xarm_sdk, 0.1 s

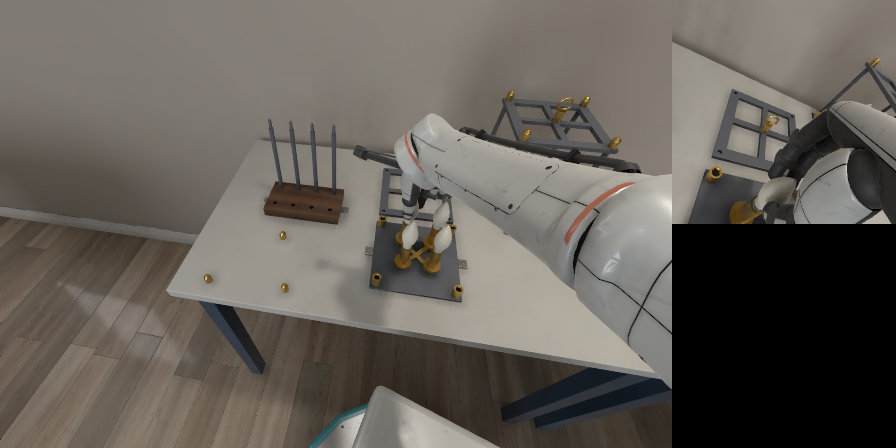R 531 252 979, 4 2 -100, 100 -4 4, 23, tips 21 43 176, 34 88 178, 8 87 178, -15 61 80, -31 59 73. Base. Head 27 49. Camera 10 191 1488, 58 29 -76, 45 -89 0
arm.set_servo_cartesian([531.5, 251.8, 978.8, 177.7, -1.3, 87.9])
arm.set_gripper_position(144)
arm.move_thumb(21.1, 42.8, 176.2)
arm.move_index(33.8, 87.8, 178.3)
arm.move_middle(8.3, 86.6, 178.3)
arm.move_ring(-14.6, 61.0, 79.7)
arm.move_little(-31.1, 59.1, 72.5)
base.move(0.0, 0.0, 0.0)
head.move(26.6, 49.3)

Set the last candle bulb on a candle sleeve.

arm.set_servo_cartesian([531.7, 253.0, 978.0, 177.6, -0.7, 68.7])
arm.set_gripper_position(51)
arm.move_thumb(23.6, 57.3, 172.4)
arm.move_index(32.4, 77.6, 175.2)
arm.move_middle(8.1, 79.5, 175.4)
arm.move_ring(-15.0, 61.5, 79.3)
arm.move_little(-30.4, 59.0, 72.5)
